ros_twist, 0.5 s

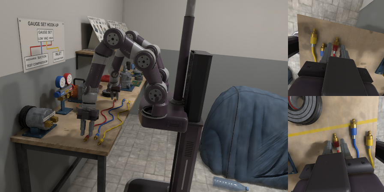R 391 -319 833, 0 -31 -95, -100 -2 1, 30. L 381 249 835, -1 25 -97, 100 2 0, 30. Base. Camera 27 1092 1347, 9 -94 -32, -99 -13 8

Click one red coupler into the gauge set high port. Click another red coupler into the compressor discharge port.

right_twist: {linear: {x: -0.001, y: -0.002, z: -0.033}, angular: {x: 0.00, y: 0.00, z: 0.00}}
right_gripper: {position: 0.030}
left_twist: {linear: {x: -0.001, y: 0.001, z: -0.036}, angular: {x: 0.00, y: 0.00, z: 0.00}}
left_gripper: {position: 0.030}
cmd_vel: {linear: {x: 0.000, y: 0.000}, angular: {z: 0.000}}
